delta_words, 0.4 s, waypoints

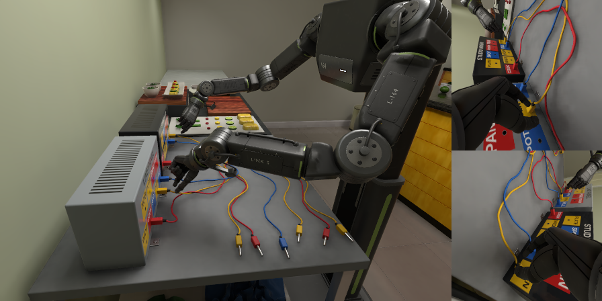R -181 392 1017, -60 78 18, 0 23 -97, 11, tips 14 23 104, 13 56 105, 5 37 59, -9 35 51, -18 33 46. L -129 393 574, -55 80 -23, 32 -5 -95, 11, tips 13 -22 105, 13 -57 106, 6 -36 60, -9 -34 52, -19 -33 47. Base. Camera 460, 1 44 90, 100 -2 0

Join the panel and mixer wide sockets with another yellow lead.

R right 64 down 6 away 8 tipnear 8 cw 27 tipleft 4 close 1t499499500i500500500m500500503r500499504l501499504 L right 62 down 3 near 47 tipaway 4 ccw 26 tipleft 3 open 1t499500500i500500500m499499502r500500503l501500503 B500500500
